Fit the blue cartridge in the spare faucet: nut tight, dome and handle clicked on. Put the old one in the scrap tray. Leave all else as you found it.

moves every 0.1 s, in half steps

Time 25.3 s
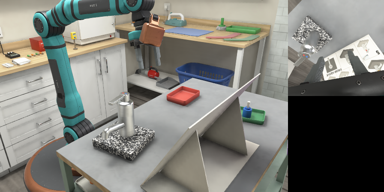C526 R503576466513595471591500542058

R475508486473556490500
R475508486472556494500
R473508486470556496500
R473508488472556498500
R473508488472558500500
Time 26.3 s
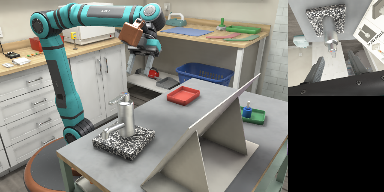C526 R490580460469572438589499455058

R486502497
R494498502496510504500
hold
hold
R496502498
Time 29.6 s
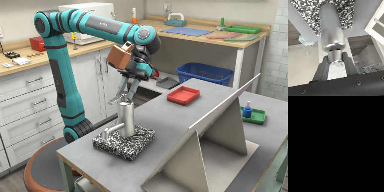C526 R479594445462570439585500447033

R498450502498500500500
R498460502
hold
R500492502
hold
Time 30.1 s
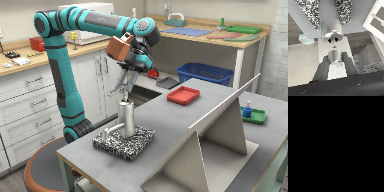C526 R479588445462570439585500447033

hold
R523498518502486498500
R549502534506470498500
R572508550508454497500
R582520555512444495500
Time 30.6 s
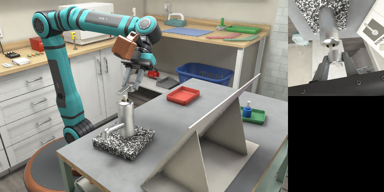C526 R487588450472572436592501461033

R580534555514440495500
R572546550514438495500
R561562543514438497500
R551574536514436497500
R540590529514436499500
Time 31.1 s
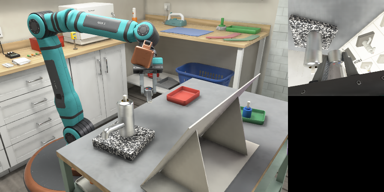C526 R503600460504579439600501508033

R528602522514438501500
R515610515512442501500
R507616511510450503500
R504614506508464501500
R502606504504478500500
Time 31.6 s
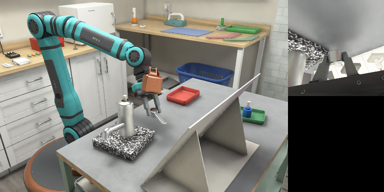C526 R507625464525584452588501548033

R500580502502490500500
R498548502
R496520502
hold
hold
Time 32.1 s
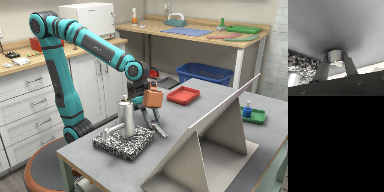C526 R507637464528585454585500552033

hold
R500500500502500500525
R500498500
R500498500500500500500
R498496502
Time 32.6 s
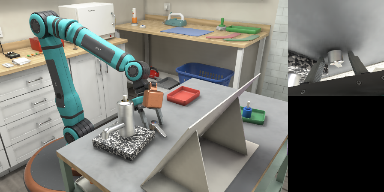C526 R507637464527585455585500552058

hold
hold
hold
R498474502500500500524
R494448504
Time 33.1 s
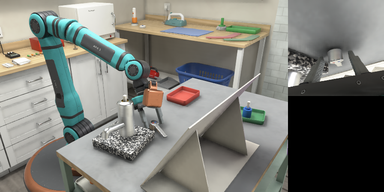C526 R507635464527585455585500552071

R477422510496498498500
R458414519494496496500
R438412525493496493500
R428416526491494493500
R420416518489494493500
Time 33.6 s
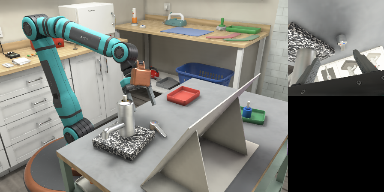C526 R497618468532582452584500554082

R421416506489494493500
R427416488489494493500
R432416468489494493500
R438420447487494491500
R443432433487494491500
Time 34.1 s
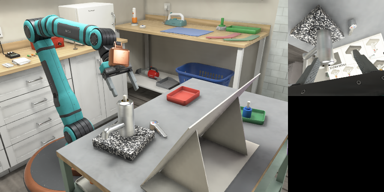C526 R480597462540574446581499559082

R455466438487494491500
R468498451489496493500
R482512472492498495500
hold
R498502498
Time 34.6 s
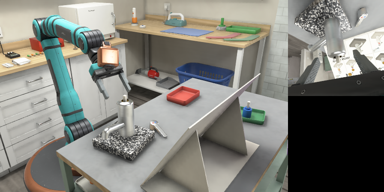C526 R474596454545569443579500561082

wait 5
R500500500
hold
hold
hold
R509516487
R522532472
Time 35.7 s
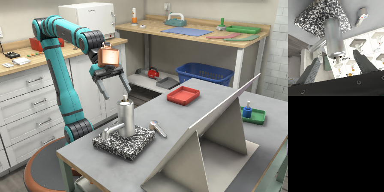C526 R475597454545569443579500561082

R531550458
R534552455
R529544462
R522532472
R511516487
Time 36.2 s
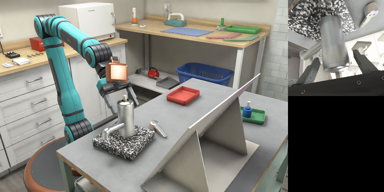C526 R482608445544569443579500561082

hold
hold
hold
R498498500
R498498500500500500460
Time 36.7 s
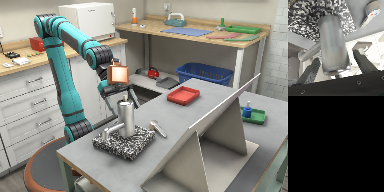C526 R483608444544569443579500561082

R498498500500500500460
R498498502500500500460
R498498502500500500490
R498498502500500500490
R498490502500500500490
R498480500
R498460502
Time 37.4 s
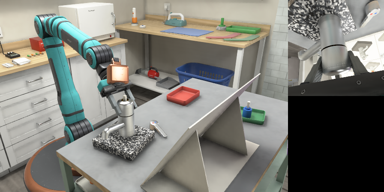C526 R483607444544569443579500561057

R498446500
R498430502
R498426502
R498426502
R498436500
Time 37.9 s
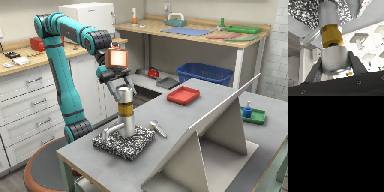C526 R482593444544569443579500561057

R498458500
hold
hold
hold
R521488510498494500500
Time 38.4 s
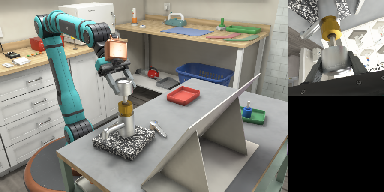C526 R483588444544569443579500561057

R549484520498488500500
R580496530500482500500
R599520536500480498500
R611538541500482498500
R613546543500482498500
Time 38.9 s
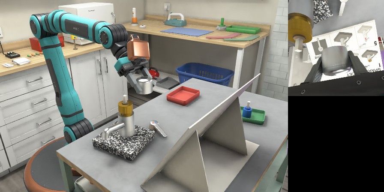C526 R503591451551569448571501571057

R611552543502482498500
R609556543502482498500
R607560541500484500500
R603564540500482500500
R599570540500482498500
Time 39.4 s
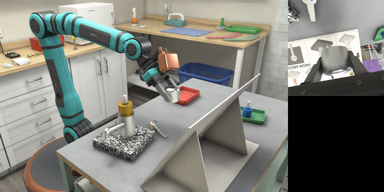C526 R528605460557569456560501580057

R589580537502482498500
R570594530500482498500
R549608520500484500500
R525614512500488498500
R508610505
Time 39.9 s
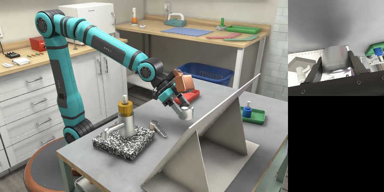C526 R541625465562569462551501586057

R498584502
R496552502
R498524502
hold
hold
R498498500
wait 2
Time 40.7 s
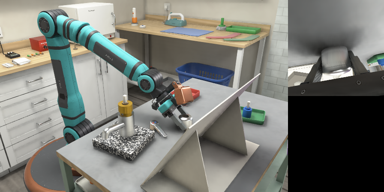C526 R541637466563568463550500586057

hold
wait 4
R498498502500500500525
hold
R500498500
R500498500500498500500
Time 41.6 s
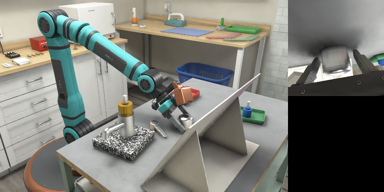C526 R541637466563569463550500586082

hold
hold
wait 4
R498496502
hold
hold
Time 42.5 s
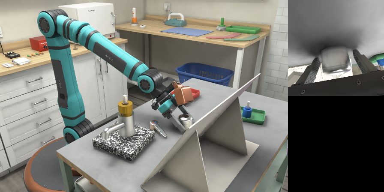C526 R541637466563569464550500587082

hold
R498468500
R498436500
R498398502502504504500
R494384500505508508500
R478384494511514517500
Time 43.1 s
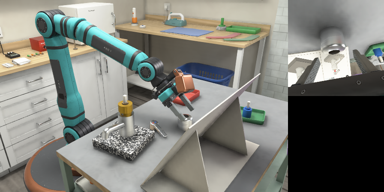C526 R540622466561570463551500586082

R455394486516520523500
R432410478520526528500
R414422471522528528500
R398432468522528528500
R390438465524528528500
